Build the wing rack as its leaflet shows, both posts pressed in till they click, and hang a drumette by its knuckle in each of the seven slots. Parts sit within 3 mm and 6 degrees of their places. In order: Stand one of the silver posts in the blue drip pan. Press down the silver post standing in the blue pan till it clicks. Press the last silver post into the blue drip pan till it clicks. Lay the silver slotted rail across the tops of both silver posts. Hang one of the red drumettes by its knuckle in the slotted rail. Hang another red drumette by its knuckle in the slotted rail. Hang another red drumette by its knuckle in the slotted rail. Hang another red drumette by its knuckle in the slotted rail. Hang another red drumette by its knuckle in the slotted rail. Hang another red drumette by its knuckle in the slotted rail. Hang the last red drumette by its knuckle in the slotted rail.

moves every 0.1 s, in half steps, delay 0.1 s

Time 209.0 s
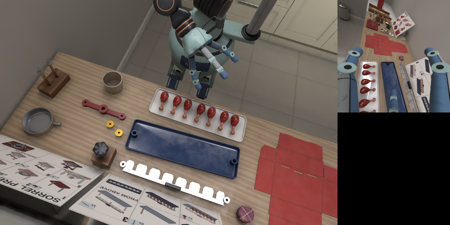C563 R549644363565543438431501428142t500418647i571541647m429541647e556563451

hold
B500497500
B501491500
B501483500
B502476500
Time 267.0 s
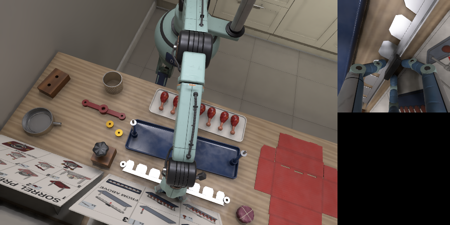C563 R521719291500600500470500405040t500472647i524514646m476514647e528632373

Rt500512500i490494500m510494500
Rt500512500i490494500m510494500
Rt500503499i496497499m504497499
Rt500513493i484491490m517490490
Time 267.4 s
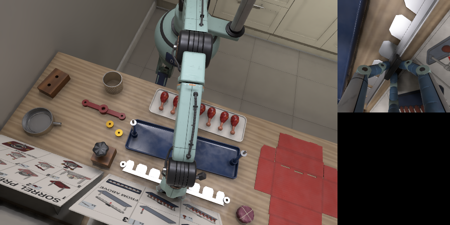C563 R521719291500600500470500405020t500482647i516509647m484509647e528632373

Rt500524485i472483478m529483477
Rt500532479i466480470m534479469
Rt500531478i477481478m524481477
Rt500531479i474481475m526481474
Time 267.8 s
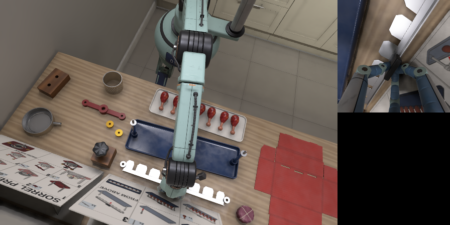C563 R521719291500600500470500405006t500484645i505507641m495507641e528632373

Rt500530480i475481476
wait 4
R502498501
hold
hold
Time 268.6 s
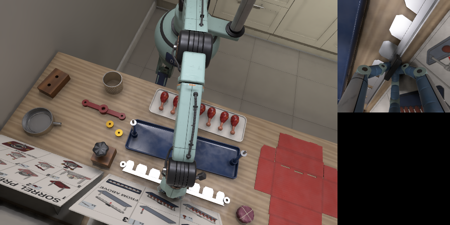C563 R521719291500600500470500405006t500484645i505507641m495507641e528632374

hold
R500484500
R499468502
R501448506501498498500
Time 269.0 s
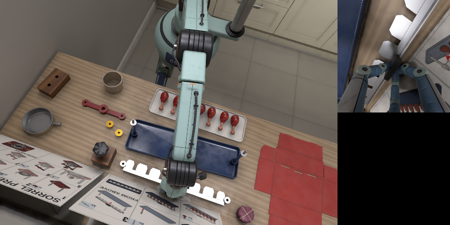C563 R521716291500600500470500405006t500484645i505507641m495507641e528630374

R504434512
R508418524500498500500
R513410539500498500500
R516406549502496501500
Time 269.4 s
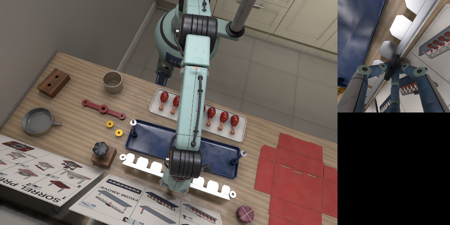C563 R523700296500600500471500404006t500484645i505507641m495507641e529615380

R518406553502496501500
R518412553501496498500
R517426551501496498500
R516450553
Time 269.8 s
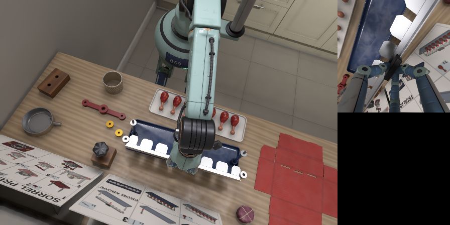C563 R527681307500600499474499403006t500484645i505507641m495507641e531597391

R516472553
R516490553
R514502552
R510504543
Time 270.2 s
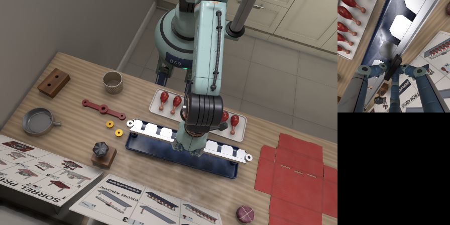C563 R530679319500600499475499403006t500484645i505507641m495507641e533587401

R508502529
R505500515
hold
hold
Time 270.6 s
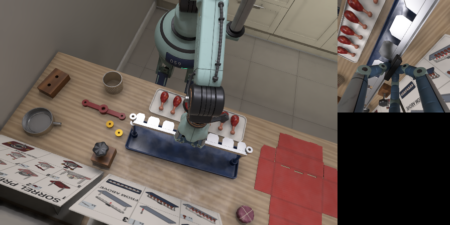C563 R531679323500600500475500403006t500484645i505507641m495507641e533585404

R500500500
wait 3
R500500500502498501500
hold
R499502502501500498500
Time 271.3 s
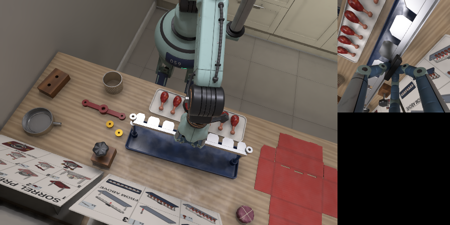C563 R531679323500600501475500403006t500484645i505507641m495507641e533585403

R499504502501500498500
R499506502
R500508500503500499500
R500510500
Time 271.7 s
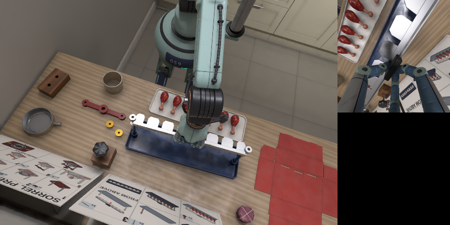C563 R531680323500600501475501403006t500484645i505507641m495507641e533585403

R500512500
R499512502
R499514502
R500518500
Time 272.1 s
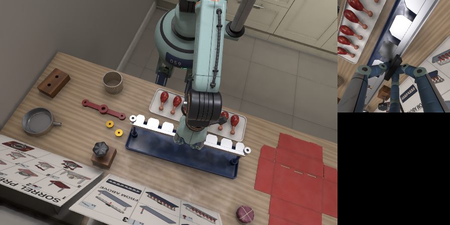C563 R531683323501600502475502403006t500484645i505507641m495507641e533586402

R500520500
R500516500
R500510500
hold
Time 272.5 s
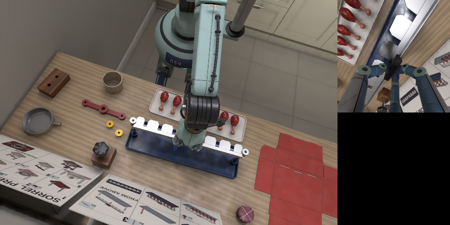C563 R531688323501600502475502403006t500484645i505507641m495507641e533588400

hold
hold
R499500502t500516492i486489490m515489489
Rt500501500i499500500m501500500
R500500500t500498500i502501500m498501500
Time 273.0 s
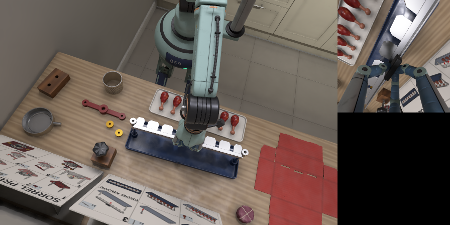C563 R531688323501600502475502403007t500484645i505508641m495508642e533588400

Rt500496500i503502500m497502500
Rt500491499i510504501m490504501
Rt500489500i512504503m487504503
Rt500493501i513504504m487504504
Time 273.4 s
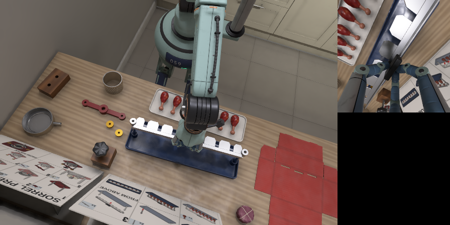C563 R531688323501600502475502403020t500477645i511511642m488511643e532588400

Ri509502503m491502503
R500488500t500497501i509503502m492503502
R500468500
R500452500t500497500m496502500
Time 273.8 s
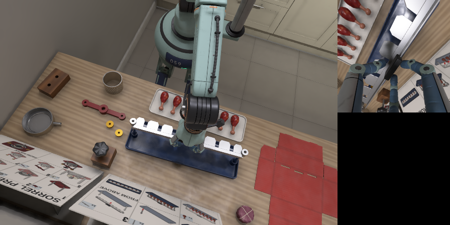C563 R531686323501600502475502403040t500471646i524514646m476514646e533587401

R500448500
R500460500
R500482500i501501500m499500500
hold
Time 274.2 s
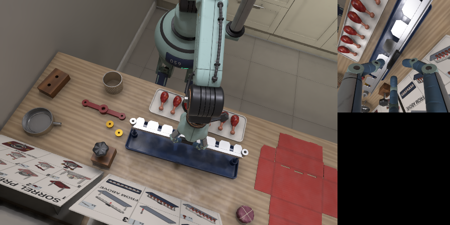C563 R531677323501600502475502403046t500469646i526515646m474516646e533585404

hold
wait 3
R501502498
hold
R500500500
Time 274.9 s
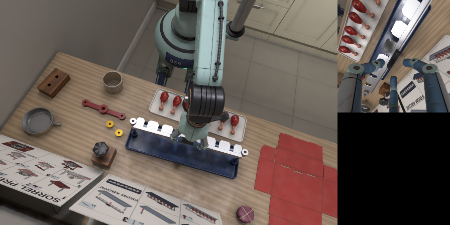C563 R531677323501600502475502403046t500469646i527516646m473515646e533585403

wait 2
B496502500
B485506500
B470512500
B460516500
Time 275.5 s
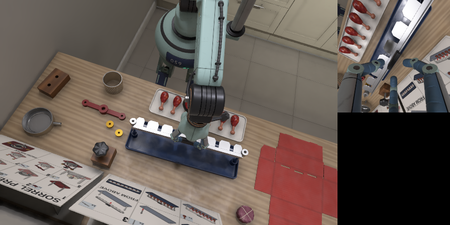C563 R532678325501600503475503403046t500469646i527516646m473515646e534585405

B459516500
B466513499
B481507499
hold
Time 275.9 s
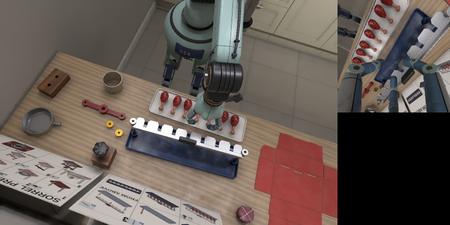C563 R544677342500600502475502403046t500468646i527516646m473515646e546585421

hold
hold
hold
hold
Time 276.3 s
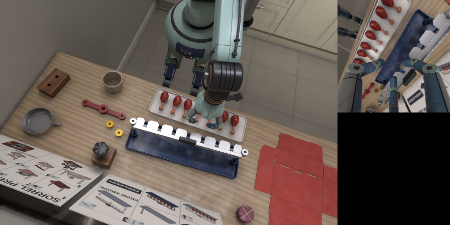C563 R543677341501600502475502403046t500469646i527516646m473515646e546585421

hold
hold
R516512505504500501500
R535524516509498501500
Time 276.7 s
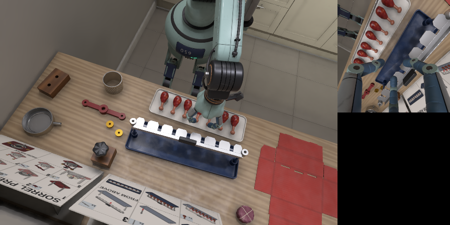C563 R544677341501600502475503403046t500469646i527516646m473515646e546585421

R557538523513498502500
R574550529518498502500
R581558534522496503500
R581556534522496503500
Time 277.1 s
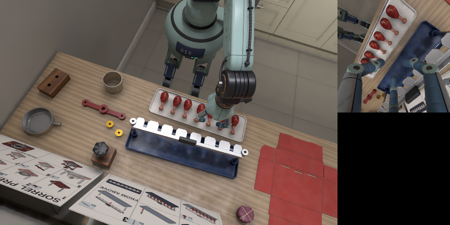C563 R558687347499599514477513404046t500469646i527516646m473515646e553590416

R579554532521496501500
R581556534521496501500
R581556534521498501500
R579554532521498501500
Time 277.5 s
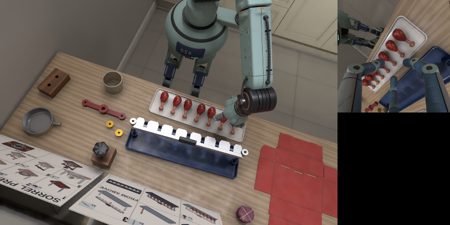C563 R575699355496596529479528406046t500469646i527516646m473515646e562598409

R564544527517498499500
R544530517512498500500
R522516510
R507504504501500498500
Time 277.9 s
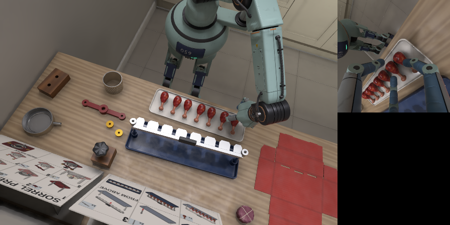C563 R587707360495592539480538410046t500469646i527516646m473515646e567604405

hold
R498500499
hold
hold
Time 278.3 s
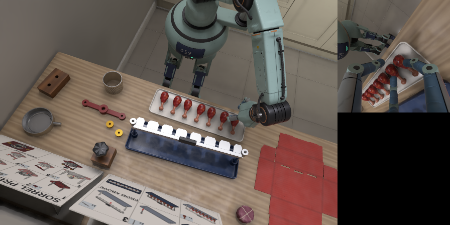C563 R588707360495592540480538410046t500469646i527516646m473515646e568604405

hold
R500516500500498500500
R500532500500494500500
R500540500
R500538500
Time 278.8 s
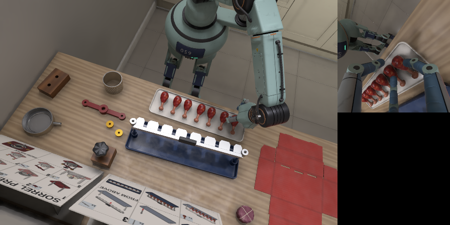C563 R588711360495592540482538409046t500469646i527516646m473515646e568606404

R500532500
R500522500
R500510500
hold
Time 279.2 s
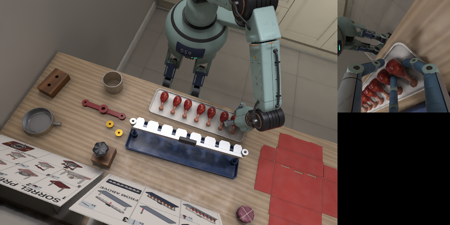C563 R588718360494592540483538409046t500469646i527516646m473515646e569610402

hold
Rt500510500i492495500m508495500
Rt500508498i490494497m510494497
Rt500503500i498498500m503498500
Rt500502500i498499500m502499500
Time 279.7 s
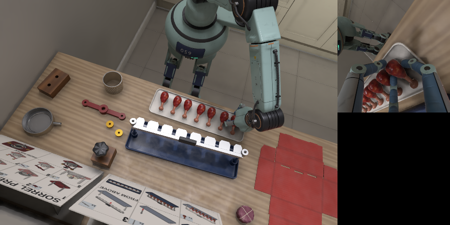C563 R588718360494592540483538409034t500475646i522513646m479512646e569610402

Rt500516494i482490491m518490491
Rt500528486i467481479m533482478
Rt500532481i462478470m538479469
hold
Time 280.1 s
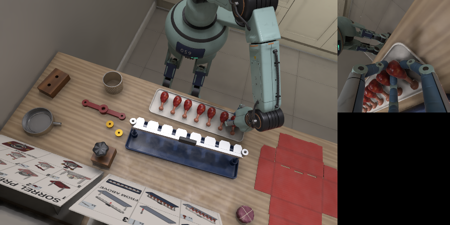C563 R588718360494592540483538409029t500478645i520512645m480511645e569610402

Rt500529482i464479471m536479471
hold
hold
R500486500494498501500
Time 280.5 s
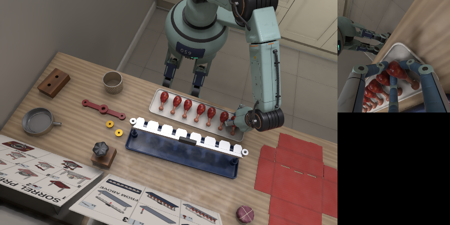C563 R588718360494592540483538409028t500479645i520512645m481511645e569610402

R500472500490498501500
R499462502486500500500
R497458498479500499500
R494468491475500491500
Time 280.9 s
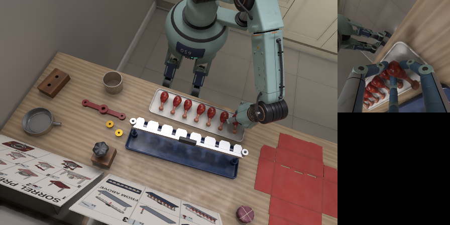C563 R587711360494596529483528405028t500479645i520512645m481511645e568601408

R490484486474502485500
R487494484473502480500
R488496482469500478500
R488496485469498482500
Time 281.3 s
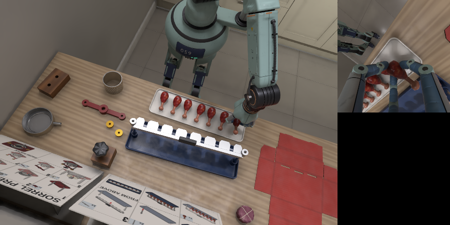C563 R585709356508599508485509402028t500479645i520512645m481511645e562591415

R488494485468496486500
R488496485463496490500
R488496485463496495500t500528483i463479471m537480472
R490496486463496498500
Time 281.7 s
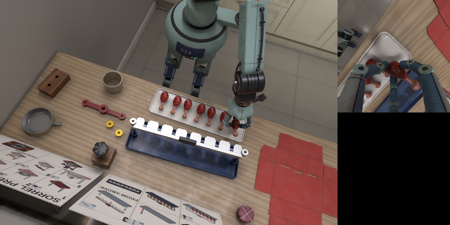C563 R583708352516597483488485402028t500479645i520512645m481511645e558585421

R491498485464496500500
R491498485462498504500
R491498485462498504500
R491498485463498505500
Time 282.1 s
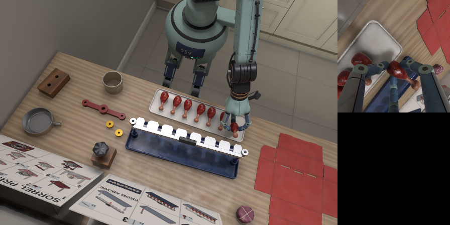C563 R581707347515589457491458410028t500479645i520512645m481511645e557582425

R491500485466498509500
R491500485466500511500
R489498483466502511500
R489498483467502510500
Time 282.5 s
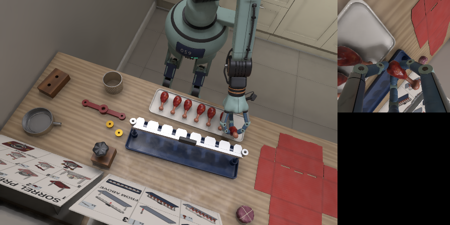C563 R579706343509576436495436423028t500479645i520512645m481511645e559583423

R491500485469504511500
R492500483469504511500
R492498483471506512500
R492500483471510512500
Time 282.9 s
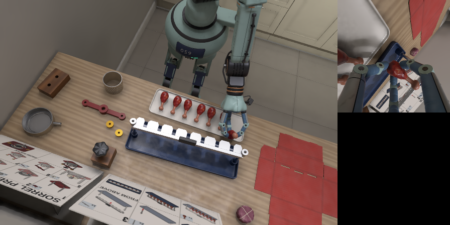C563 R577706339502560420499420440028t500479645i520512645m481511645e562588419

R494500484471512515500
R492500483471514515500
R492500483473512511500
R492500483472508510500
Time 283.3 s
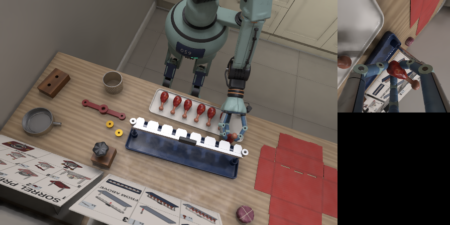C563 R575705335489542410502410457028t500479645i520512645m481511645e568596412

R492498483471506508500
R493500486476502504500
R495500492482500502500
R498500496i462480470m537481472
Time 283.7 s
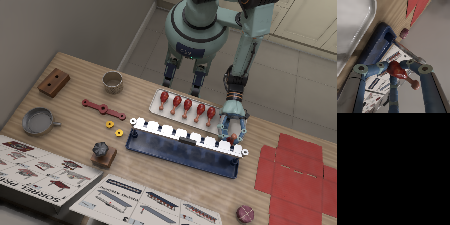C563 R573704332486527405505404472028t500479645i520512645m481511645e571602407

hold
hold
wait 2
R500502493502500497500
R498502484506500494500
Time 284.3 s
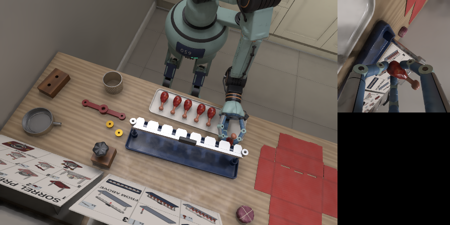C563 R573705331485525404505403475028t500479645i520512645m481511645e571604406

R496502473506500494500
R495502468505500496500
R495502468
R494502472
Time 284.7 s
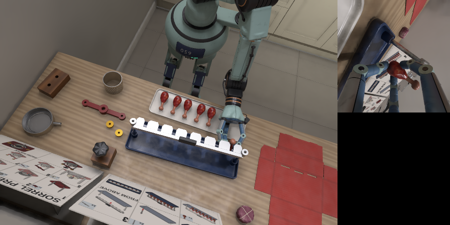C563 R573705326486528405501404471028t500479644i520512645m481511645e569604406

R495506482
R498508492t500521489i469484479m529485481
Rt500508497i488494495m511494495
Rt500499500i501500500m499500500
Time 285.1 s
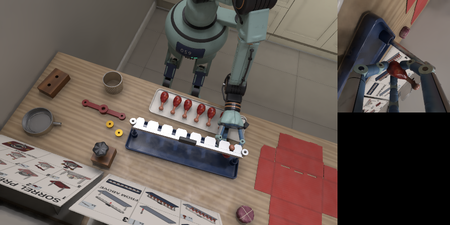C563 R572706322486529405501404471028t500479645i520512645m481511645e568606404

Rt500497500i502501500m498501500
Rt500495500i504502500m497502500
Rt500492500i505502500m495503500
Rt500493501i505502501m494503501
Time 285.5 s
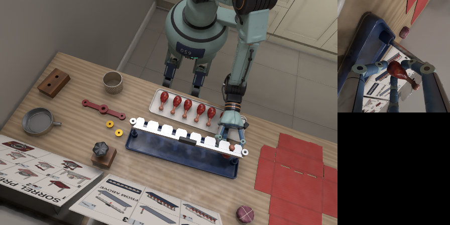C563 R572706322486529405501404471037t500475645i523514646m477514645e568606404

hold
Rt500498501m498501501
hold
hold
R501500513504500498500
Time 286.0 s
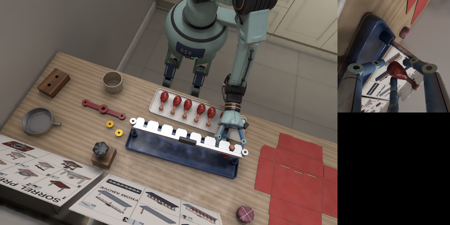C563 R572706322486529405501404471047t500469646i527516647m472516646e568606404

R504498527508500498500
R505498539514500497500
R505496544519500496500
R505498537524498492500
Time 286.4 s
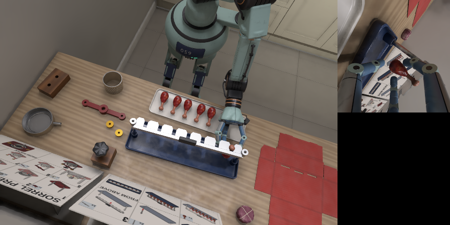C563 R573706329487537408500407463047t500468646i527516647m473516646e568599409

R502498525528494490500
R500498522530490486500
R500498522530488484500
R502500523530492484500
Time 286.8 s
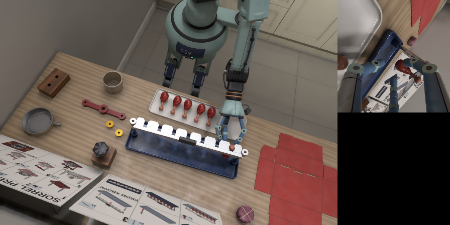C563 R573706335496555417495417445047t500469646i528516647m473516646e562590416

R502500523530494486500
R502498523530496486500
R500498522533498486500
R501498520535500487500
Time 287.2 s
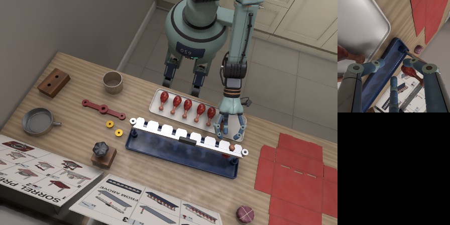C563 R574707341506572431489432428047t500469646i528516647m473516646e558584422

R502498518534500489500
R503500521535502490500
R503500521537502491500
R504500519537504491500
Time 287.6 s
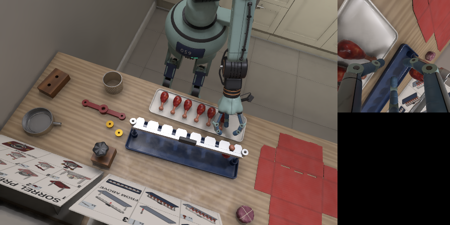C563 R575707346512587452483454413047t500469646i528516647m473516646e555582425

R501500520538504494500
R503500521538504496500
R504500519540506497500
R504502519539506499500
